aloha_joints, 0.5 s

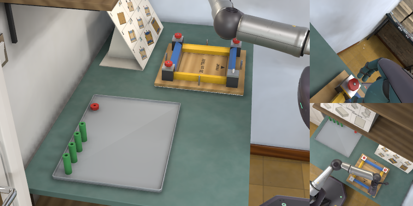R joints 15 86 -85 64 47 85 88, 364 -481 916, 0 0 -100, -96 -27 0, 40, tips 15 19 125, 23 74 125, 7 74 125, -10 40 65, -22 39 58. Torso joints 700. Base. Camera 411 1270 1755, 14 -81 -57, -99 -17 0
[0.264, 1.496, -1.480, 1.113, 0.822, 1.482, 1.538, 0.42, 0.015, 0.019, 0.125, 0.023, 0.074, 0.125, 0.007, 0.074, 0.125, -0.010, 0.040, 0.065, -0.022, 0.039, 0.058, 0.700, 0.000, 0.000, 0.000]

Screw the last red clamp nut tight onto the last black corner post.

[-0.005, 1.456, -1.479, 1.318, 0.829, 1.277, 1.267, 0.42, 0.015, 0.019, 0.124, 0.023, 0.074, 0.126, 0.007, 0.075, 0.125, -0.010, 0.040, 0.066, -0.021, 0.039, 0.060, 0.699, 0.000, 0.000, 0.000]
